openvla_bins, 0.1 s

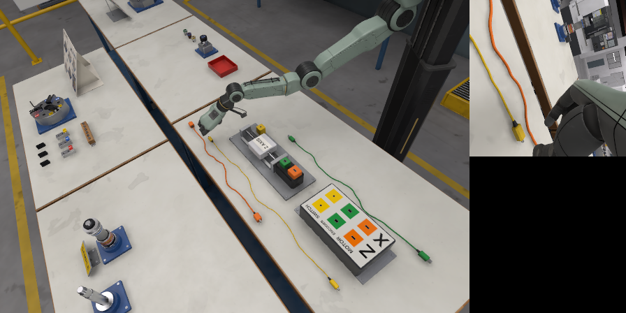R -132 -133 1447, -25 27 93, -70 61 -37, 20, tips 20 29 149, 20 83 150, 8 52 90, -13 48 80. Base. Camera 1955, -14 -62 -77

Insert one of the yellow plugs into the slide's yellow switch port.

128 131 130 132 125 130 45 128 128 128 128 128 128 128 128 128 128 128 128 128 128 128
